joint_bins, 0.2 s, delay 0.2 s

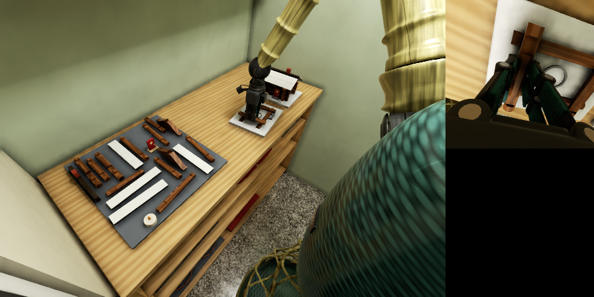R joints 150 31 -17 124 -47 -23 16, 534 -482 55, 0 0 -100, -5 -100 0, 19. Torso joints 655. Base. Camera 285 261 639, 33 -61 -73, -87 -50 3

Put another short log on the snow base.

127 128 128 128 127 129 128 29 128 128 128 128
